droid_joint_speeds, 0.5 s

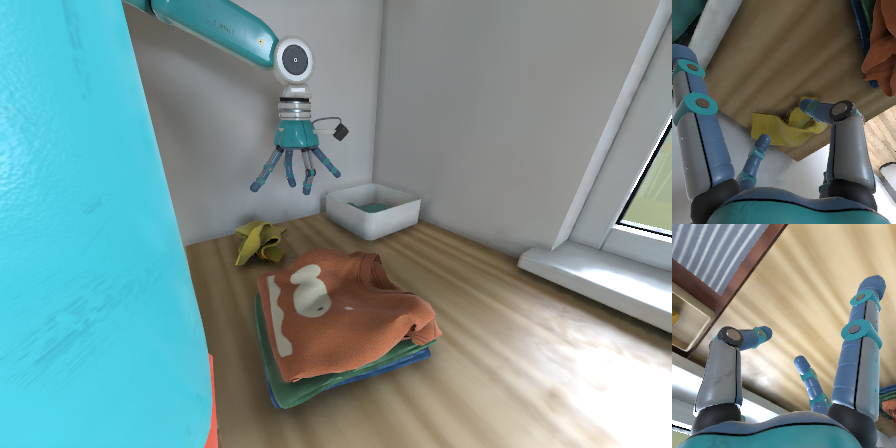R joints 80 73 -82 128 89 -76 -16, 361 -257 147, 0 1 -100, 3 100 1, 39, tips 0 -26 123, 90 0 114, 0 26 123, -96 0 108. L joints 79 105 -96 111 -81 67 -73, 348 521 150, -1 1 -100, -3 -100 -1, 50, tips 0 32 123, 96 0 109, 0 -32 123, -92 0 112. Torso joints 404. Base. Head 55 25. Camera 130 75 288, 52 74 -42, 82 -57 0

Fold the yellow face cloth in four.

[0.00, 0.00, 0.00, 0.00, 0.00, 0.00, 0.00, 0.69, 0.000, 0.000, 0.000, 0.000, 0.000, 0.000, 0.000, 0.000, 0.000, 0.000, 0.000, 0.000, -0.10, 0.02, -0.04, -0.09, -0.05, -0.09, -0.04, 0.62, 0.000, 0.000, 0.000, 0.000, 0.000, 0.000, 0.000, 0.004, 0.000, 0.002, 0.000, 0.002, 0.000, 0.000, 0.000, 0.000, 0.00, 0.00]
